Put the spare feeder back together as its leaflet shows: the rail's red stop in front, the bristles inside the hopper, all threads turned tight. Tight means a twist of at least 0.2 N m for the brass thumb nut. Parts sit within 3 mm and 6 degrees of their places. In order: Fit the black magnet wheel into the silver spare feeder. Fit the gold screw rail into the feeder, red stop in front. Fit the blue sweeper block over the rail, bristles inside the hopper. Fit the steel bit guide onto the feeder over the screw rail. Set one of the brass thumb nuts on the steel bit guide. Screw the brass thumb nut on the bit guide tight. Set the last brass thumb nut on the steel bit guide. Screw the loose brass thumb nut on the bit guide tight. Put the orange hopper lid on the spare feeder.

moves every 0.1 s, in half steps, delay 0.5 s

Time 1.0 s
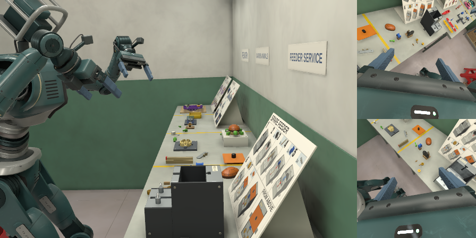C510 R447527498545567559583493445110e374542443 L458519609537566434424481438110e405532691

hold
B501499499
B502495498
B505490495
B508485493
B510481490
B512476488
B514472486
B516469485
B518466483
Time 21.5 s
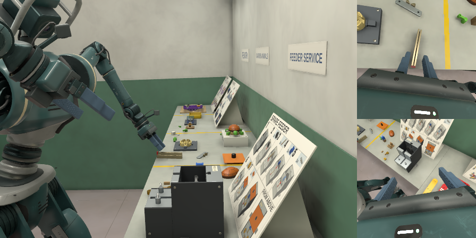C510 R460527415557568547569493428110e377542378 L480604634562578488481500402032e409497638

hold
L492472502
L482446505
L466440508
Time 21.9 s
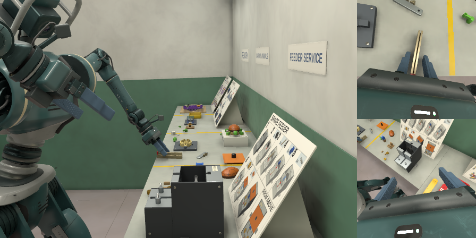C510 R460527415557567547569493428110e377542378 L483608634562578488481500402032e410502639

L454456506
L446474511
L448486511
L468496506
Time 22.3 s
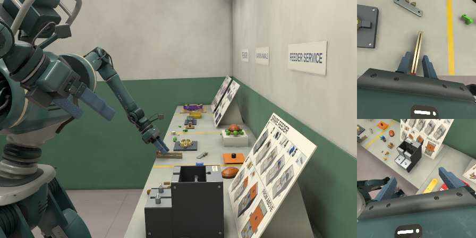C510 R460527415557568547569493428110e377542378 L482604635562578488481500402032e410500639

hold
hold
hold
L518514497
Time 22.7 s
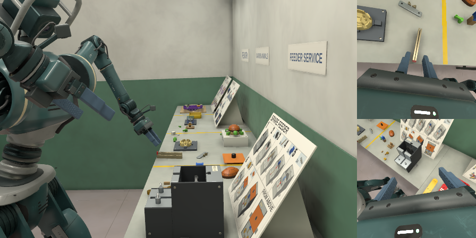C510 R460527415557567547569493428110e377542378 L472596637562578488481500402032e407486635

L534530494
L544540492
L544542492
L536538492
L524532495
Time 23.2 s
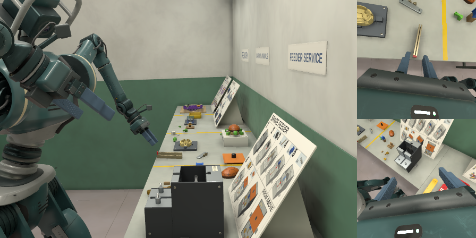C510 R460527415557567547569493428110e377542378 L470596637562578488481500402032e407487635

L512518497
hold
hold
hold
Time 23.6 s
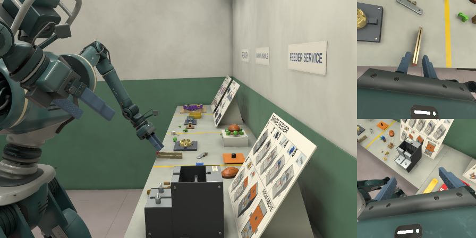C510 R460527415557568547569493428110e377542378 L478603635562578488481500402032e409495638

hold
L498472502
L494444502
L490426503
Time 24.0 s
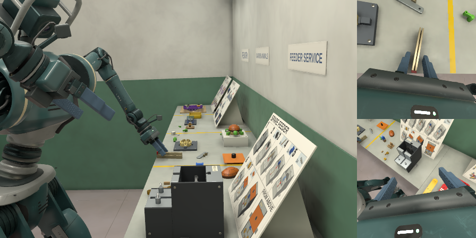C510 R460527415557567547569493428110e377542378 L481607635562578488481500402032e410500639

L486434501e493432476
L476470503e485466489
L468506506
L476516505500500500500
L490508503
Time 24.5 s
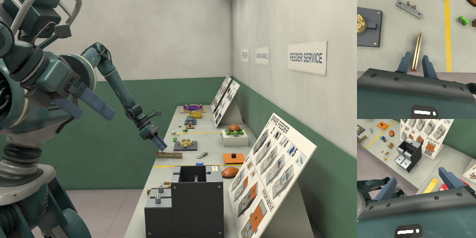C510 R460527415557567547569493428110e377542378 L480598635562578488481500402032e410491636

hold
hold
L514516497
L526530495
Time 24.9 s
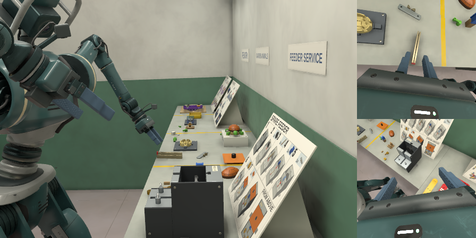C510 R460527415557567547569493428110e377542378 L475596636562578488481500402032e407487635

L534540494
L534540494
L528536495
L518528497
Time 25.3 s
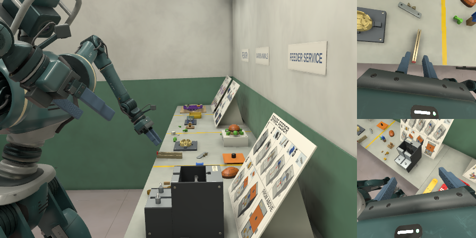C510 R460527415557567547569493428110e377542378 L476597636562578488481500402032e407488636

L508516500
L502506500
L500500500
hold
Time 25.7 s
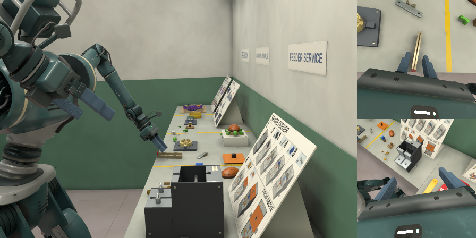C510 R460527415557567547569493428110e377542378 L482605634562578488481500402032e410498639

hold
L492474502
L484448505
L466442506
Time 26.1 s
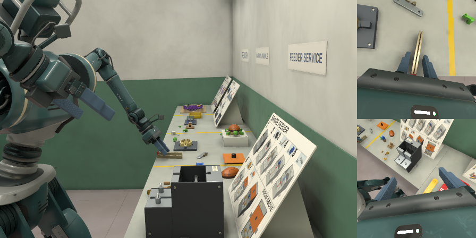C510 R460527415557567547569493428110e377542378 L483607634562578488481500402032e410501639

L454458506
L446476511
L450488509
L468496506
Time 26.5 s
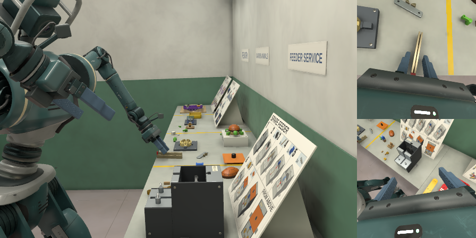C510 R460527415557568547569493428110e377542378 L482602635562578488481500402032e409495638

Le492500500
hold
hold
L512504497
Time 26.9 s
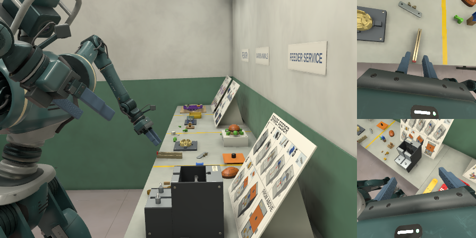C510 R460527415557568547569493428110e377542378 L472595636562578488481500402032e406486635

L526508495
L530510494
L526506495
L516502497
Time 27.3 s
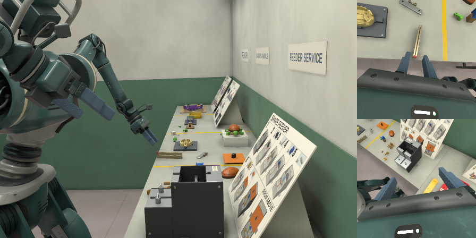C510 R460527415557567547569493428110e377542378 L470595637562578488481500402032e405486635

hold
hold
hold
L528538495500500500468
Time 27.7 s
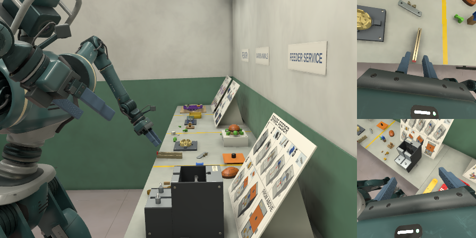C510 R460527415557568547569493428110e377542378 L476597636562578488481500402032e407488636

L550570489
L542560490
hold
hold
hold
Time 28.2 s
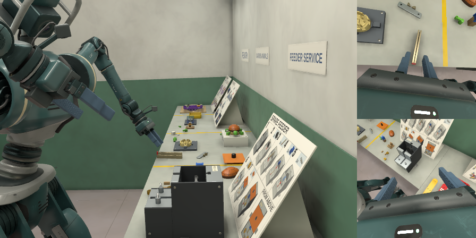C510 R460527415557567547569493428110e377542378 L478599635562578488481500402031e408492637

hold
hold
hold
hold
